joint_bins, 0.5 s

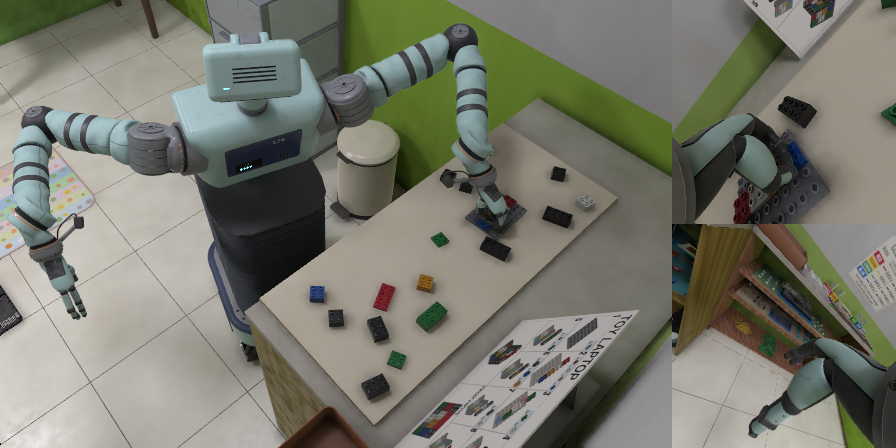R joints -56 51 65 134 106 -63 11, 262 -500 822, 0 1 -100, 100 0 0, 81, tips 13 -10 103, 18 89 104, 3 90 105. L joints 112 119 -108 127 -136 60 -130, 471 442 840, 1 0 -100, -94 -35 -1, 0, tips 15 -34 89, 16 -43 89, 5 -36 62. Torso joints 112. Base. Camera 1049 -216 1892, -55 24 -80, 41 91 0

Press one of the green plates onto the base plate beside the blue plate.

128 127 128 128 129 128 126 255 128 128 128 128 128 128 128 128 128 131 133 141 130 139 141 112 53 128 140 129 127 114 128 128 128 128 129 128 128 128
